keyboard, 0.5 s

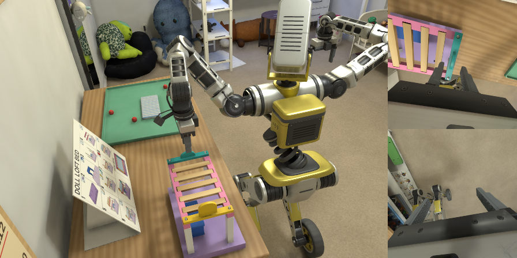R 581 693 1429, 0 100 0, 97 0 24, 110. L -76 671 812, 0 100 0, -23 0 97, 40. Base. Camera 913, -5 60 80, 100 8 0

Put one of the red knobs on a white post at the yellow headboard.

B 10 0 0.0
